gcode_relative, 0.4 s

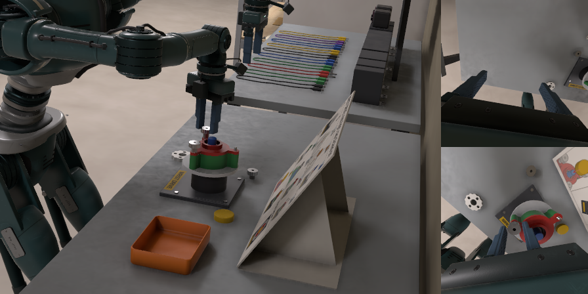R 421 13 960, 0 -1 -100, 91 -42 0, 33. L 440 352 1062, 0 0 -100, 0 -100 0, 110. Base. Camera 841 -1533 1540, -22 90 -37, 96 27 8

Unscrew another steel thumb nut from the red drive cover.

T1 G91 G1 X0.4 Y0.3 Z-0.1 A0.1 B-0.1 C-18.2 S32.7
